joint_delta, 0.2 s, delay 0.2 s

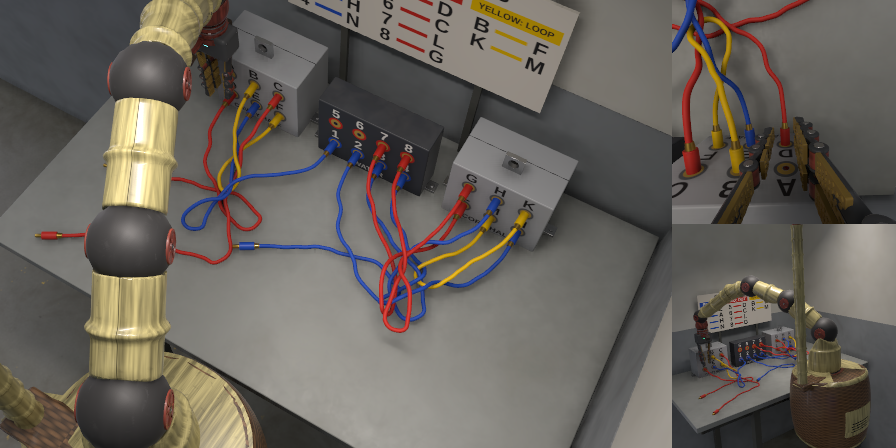R joints -26 53 8 61 0 58 26, 723 346 117, -1 0 -100, -1 100 0, 26. Torso joints 261. Base. Camera -112 -385 1450, 44 23 -87, 50 -86 2

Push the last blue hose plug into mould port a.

R510352538645501466266500 B500500500
